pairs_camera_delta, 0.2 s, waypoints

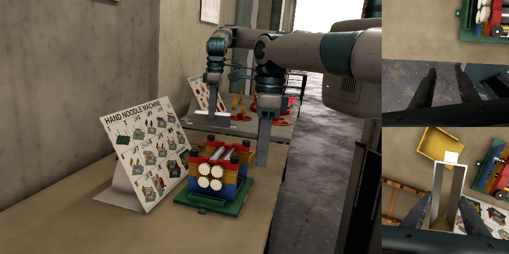R 85 -53 1234, -5 96 27, -17 26 -95, 59. L 172 77 760, -5 96 27, 17 -26 95, 40. Base. Camera 483, 5 -96 -27

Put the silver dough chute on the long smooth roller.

R: position x=+16 y=+0 z=-77 rotation rx=+0.5 ry=-18.4 rz=-5.6 grip=-10 | L: position x=+0 y=+0 z=-1 rotation rx=+0.0 ry=+0.0 rz=+0.1 | base forward=+0 left=+0 turn_left=+0.0
